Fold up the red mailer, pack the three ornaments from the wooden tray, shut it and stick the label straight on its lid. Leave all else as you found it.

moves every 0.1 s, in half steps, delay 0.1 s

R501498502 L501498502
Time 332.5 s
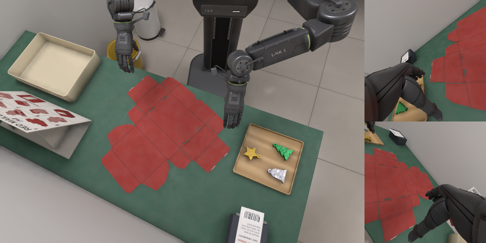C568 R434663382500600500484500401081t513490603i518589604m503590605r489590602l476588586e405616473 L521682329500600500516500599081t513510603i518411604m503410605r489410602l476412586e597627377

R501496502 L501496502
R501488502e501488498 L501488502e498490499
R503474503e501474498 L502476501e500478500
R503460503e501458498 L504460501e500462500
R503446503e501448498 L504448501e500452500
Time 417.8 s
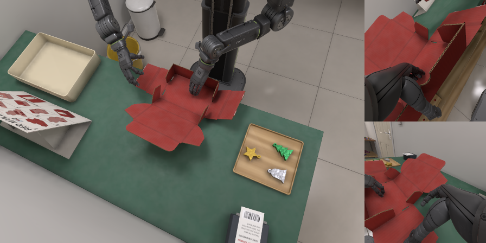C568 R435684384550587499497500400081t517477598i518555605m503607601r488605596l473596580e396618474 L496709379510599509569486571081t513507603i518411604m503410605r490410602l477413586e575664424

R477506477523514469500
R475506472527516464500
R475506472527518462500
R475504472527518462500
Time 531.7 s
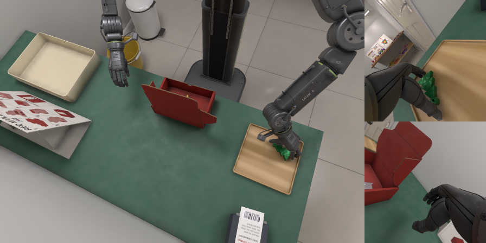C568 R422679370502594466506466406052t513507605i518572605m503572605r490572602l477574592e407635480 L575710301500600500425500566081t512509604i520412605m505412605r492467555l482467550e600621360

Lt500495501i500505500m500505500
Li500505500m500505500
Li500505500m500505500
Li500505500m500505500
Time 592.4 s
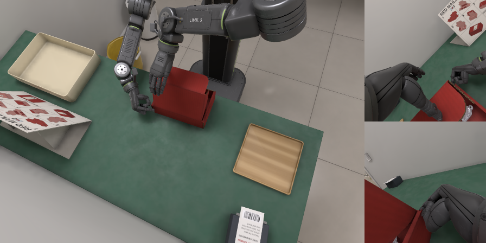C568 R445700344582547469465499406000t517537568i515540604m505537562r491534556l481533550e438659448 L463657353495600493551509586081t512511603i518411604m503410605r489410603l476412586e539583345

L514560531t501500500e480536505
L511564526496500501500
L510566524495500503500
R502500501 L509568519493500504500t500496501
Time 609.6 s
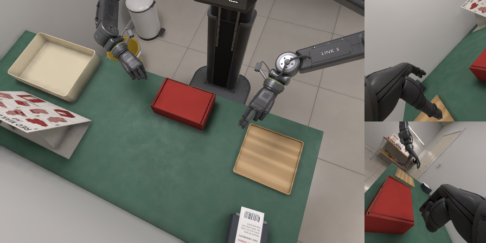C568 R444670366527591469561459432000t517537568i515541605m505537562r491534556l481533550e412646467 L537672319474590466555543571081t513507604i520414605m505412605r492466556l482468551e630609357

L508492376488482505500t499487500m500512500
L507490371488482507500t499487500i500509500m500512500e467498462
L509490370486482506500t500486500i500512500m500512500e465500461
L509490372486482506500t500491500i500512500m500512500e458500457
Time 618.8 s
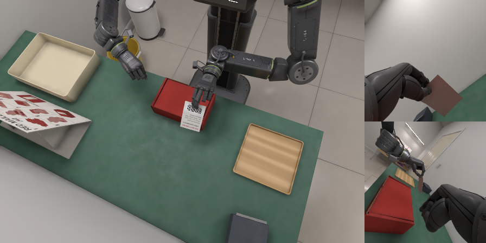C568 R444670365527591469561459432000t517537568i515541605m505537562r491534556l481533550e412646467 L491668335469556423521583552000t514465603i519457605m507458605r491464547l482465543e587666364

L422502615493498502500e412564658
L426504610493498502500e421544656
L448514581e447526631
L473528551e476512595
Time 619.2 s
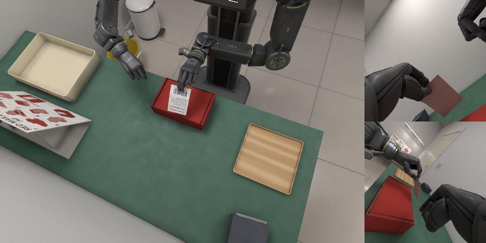C568 R444670366527591469561459432000t517537568i515541605m505537562r491534556l481533550e412646466 L479668352470553421519585550000t514465603i519456605m507458605r491464547l482465543e573678388

L494540528
L505544520
L511544520t501485493m497511493e512500532
L512542524e511500541
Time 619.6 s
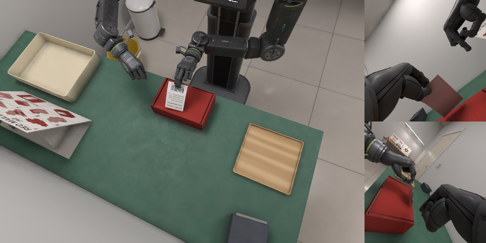C568 R444670365527591469561459432000t517537568i515541605m505537562r491534556l481533550e412646466 L477674357470553421519585549000t514465603i519456605m507458605r491464547l482465543e571679400

L513540527
L513540527t501485494m499509495
L512536522
L511534520
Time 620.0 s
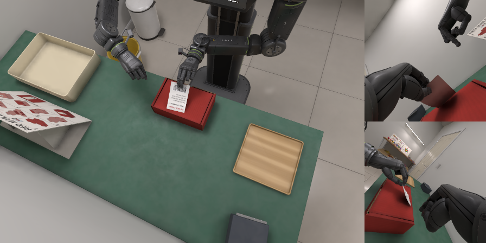C568 R444670366527591469561459432000t517537568i515541605m505537562r491534556l481533550e412646466 L478681361469552421519585549000t513465603i519457605m507458605r491464547l482465543e573679405

L508530517m497511493
L506526514
L506518510
Lm499509495
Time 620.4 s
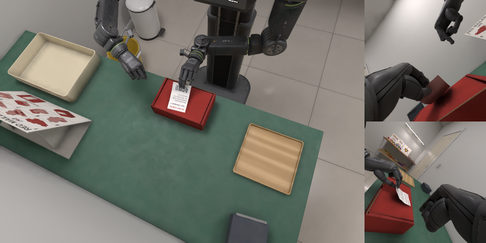C568 R444670365527591469561459432000t517537568i515541605m505537562r491534556l481533550e412646466 L479686364469553421519585549000t513465603i519456605m505458605r491464547l482465543e574679406

hold
Lm500508495
hold
hold
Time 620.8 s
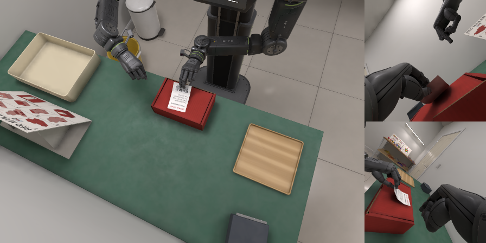C568 R444670365527591469561459432000t517537568i515541605m505537562r491534556l481533550e412646466 L479687364469553421519585549000t513465603i519456605m507458605r491464547l482465543e574679406

Lm497511493
hold
L504500499
Lm499508495
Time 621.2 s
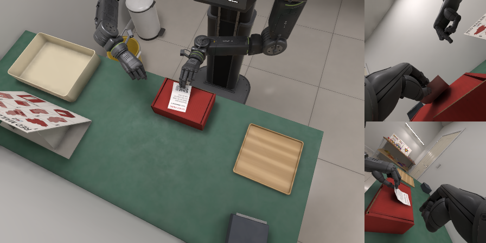C568 R444670365527591469561459432000t517537568i515541605m505537562r491534556l481533550e412646466 L479687364469553421519585549000t513465603i519456605m505458605r491464547l482465543e574679406

Lm500507496
hold
Lm501506497
Lm500508496
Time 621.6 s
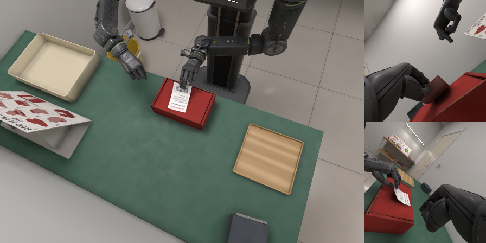C568 R444670365527591469561459432000t517537568i515541605m505537562r491534556l481533550e412646466 L480687364469553421519585549000t513465603i519456605m505458605r491464547l482465543e574679406

hold
hold
L504498499501504498500m498510494
L506498500499508498500
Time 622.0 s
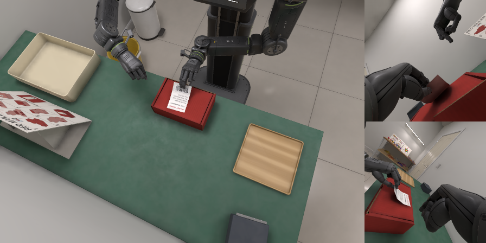C568 R444670365527591469561459432000t517537568i515541605m505537562r491534556l481533550e412646466 L480687364469553421519585549000t513465603i519456605m506458605r491464547l482465543e574679406

L509498498499512496500
L509500498499514496500
L507500496499516496500
L507500496497516495500
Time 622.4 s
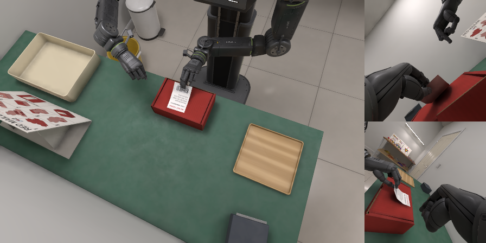C568 R444670365527591469561459432000t517537568i515541605m505537562r491534556l481533550e412646466 L480687363466553423524585547000t514465603i519456605m507458605r491464547l482465543e577679405

hold
hold
hold
hold
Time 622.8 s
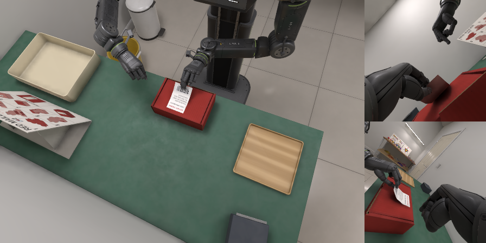C568 R444670365527591469561459432000t517537568i515541605m505537562r491534556l481533550e412646466 L481687363462553424529585545000t514465603i519456605m507458605r491464547l482465543e580678402

R536516477
R570534451
R598548430
R609552421500502500500
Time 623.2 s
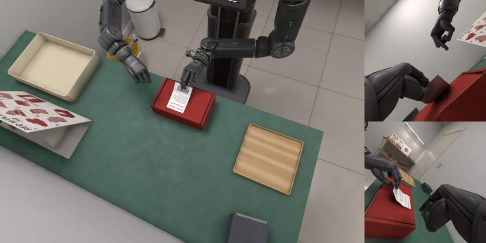C568 R449674361527591470561459432000t517537568i515541605m505537562r491534556l481533550e413649463 L481687363462553424529585545000t514465603i519456605m507458605r491464547l482465543e580678402

R612554419
R609552422
R590548438
R564542458
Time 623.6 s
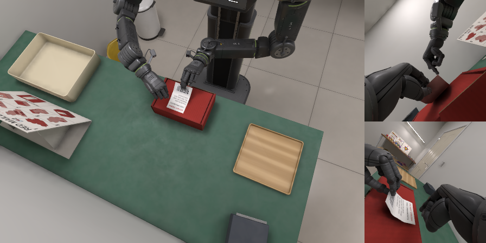C568 R466683349527591470560459431000t517537568i515541605m505537562r491534556l481533550e422660450 L481687363462553424529585545000t514465603i519456605m507458605r491464547l482465543e580678402

R538536477
R517532490
R507530498
R504528501
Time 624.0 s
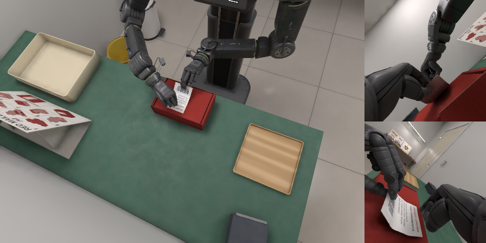C568 R472689344527591470560459431000t517537568i515541605m505537562r491534556l481533550e427665444 L481687363462553424529585545000t514465603i519456605m507458605r491464547l482465543e580678402

R502524501
R502522501
R502520501 Lt499486494m497510494
R502518501
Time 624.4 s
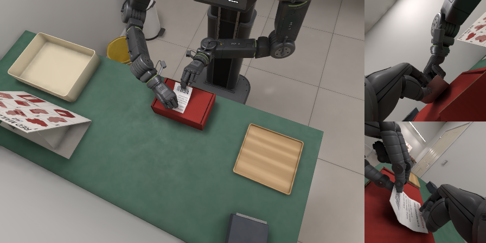C568 R472693344527591469560459431000t517537568i515541605m505537562r491534556l481533550e428666444 L481687363462553424529585545000t514465603i519456605m507458605r491464547l482465543e580678402

hold
R501506502
hold
hold
hold
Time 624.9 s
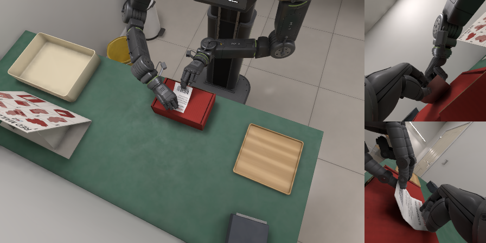C568 R472694344527591469560459431000t517537568i515541605m505537562r491534556l481533550e429666444 L481687363462553424529585545000t513465603i519456605m507458605r491464547l482465543e580678402

Ri499499499 L504498501500502500500
L504498499500504500500
Ri500498499 L506498500500506500500
Ri499501501 L506498500
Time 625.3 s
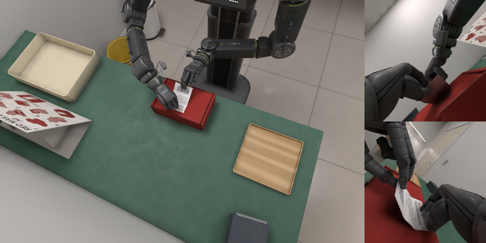C568 R472694345527591469560459431000t517537568i514542605m505537562r491534556l481533550e429666444 L481687363462553424529585545000t513465603i519456605m507458605r491464547l482465543e581678401

Ri500497499 L506498500499506502500
Ri499501500
Ri500499500 L504500499500504500500
Ri499500500
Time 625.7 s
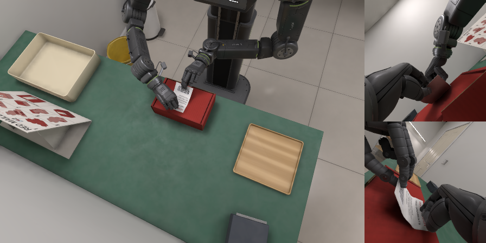C568 R472694345527591469560459431000t517537568i514542605m505537562r491534556l481533550e429666445 L482687362459553426530585544000t513465603i519456605m507458605r491464547l482465543e583678400

Ri500496499
hold
hold
hold
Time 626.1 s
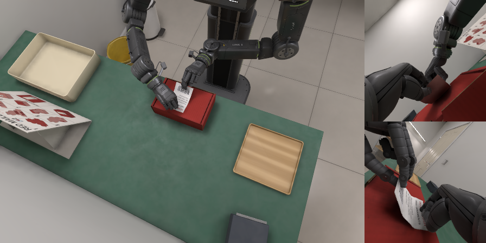C568 R472694344527591469560459431000t517537568i514541605m505537562r491534556l481533550e429666444 L482687362459553426531585544000t513465603i519456605m507458605r491464547l482465543e583678400

Ri500497499 Lt500493497i500504498m498505497
Lt501500500i500499500m500501500
Lt500501500m500499500
Lt500502500i500498500m501498500
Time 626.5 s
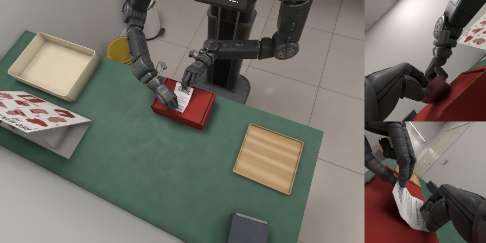C568 R472694344527591469560459431000t517537568i514540605m505537562r491534556l481533550e429666444 L482687362459553426531585544000t513466603i520456605m506458605r491464547l482465543e583678400

Lt500502500i500498500m500498499
Ri500498499 Lt500503500i500497500m500497499
Lt499510501i500491501m500488500r500501503l500501502
Lt499514500i500490500m500488500
